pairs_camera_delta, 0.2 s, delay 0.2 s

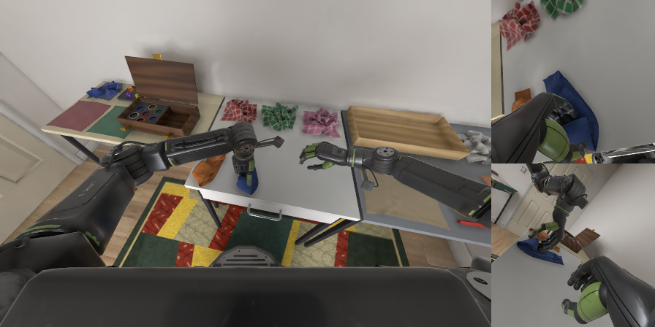R 231 2 619, -44 33 84, -78 -60 -18, 24, tips 15 27 124, 21 66 125, 4 67 125, -13 67 122, -27 68 110. L 11 55 620, 5 89 46, 7 45 -89, 45, tips 15 -17 125, 21 -77 126, 4 -77 125, -12 -77 122, -28 -79 109. Base. Head 0 55. Camera 1361, 0 -57 -82

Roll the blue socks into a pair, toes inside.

R: position x=+0 y=+0 z=+0 grip=-1 thumb thumb_x=+0 thumb_y=+0 thumb_z=+0 index index_x=+0 index_y=+0 index_z=+0 middle middle_x=+0 middle_y=+0 middle_z=+0 ring ring_x=+0 ring_y=+0 ring_z=+0 little little_x=+0 little_y=+0 little_z=+0 | L: position x=-6 y=-5 z=-19 rotation rx=+12.5 ry=+3.7 rz=+6.4 thumb thumb_x=+0 thumb_y=+0 thumb_z=+0 index index_x=+0 index_y=+0 index_z=+0 middle middle_x=+0 middle_y=+0 middle_z=+0 little little_x=+0 little_y=+0 little_z=+0 | base forward=+0 left=+0 turn_left=+0.0 | head pan=-0.2 tilt=+0.0
